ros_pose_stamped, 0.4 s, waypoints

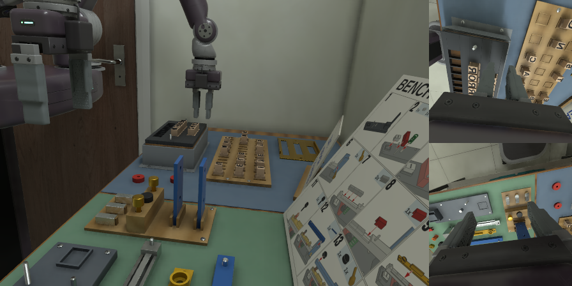R 280 -226 199, 0 0 -100, -1 100 0, 94. L 399 235 105, 0 0 -100, 100 1 0, 24. Base. Camera 551 -617 292, -12 95 -30, 99 15 5
right_pose: {position: {x: 0.2798, y: -0.2257, z: 0.1994}, orientation: {x: 0.004, y: -1.000, z: 0.000, w: 0.001}}
right_gripper: {position: 0.0940}
left_pose: {position: {x: 0.3994, y: 0.2346, z: 0.1050}, orientation: {x: 0.703, y: 0.711, z: -0.002, w: 0.001}}
left_gripper: {position: 0.0239}
base: {forward: 0.0000, left: 0.0000, turn_left: 0.000}

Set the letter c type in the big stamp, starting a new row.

right_pose: {position: {x: 0.2809, y: -0.2254, z: 0.1992}, orientation: {x: 0.004, y: -1.000, z: 0.000, w: 0.002}}
left_pose: {position: {x: 0.4733, y: 0.2506, z: 0.0636}, orientation: {x: 0.703, y: 0.711, z: 0.000, w: 0.001}}
base: {forward: -0.0001, left: -0.0001, turn_left: 0.000}
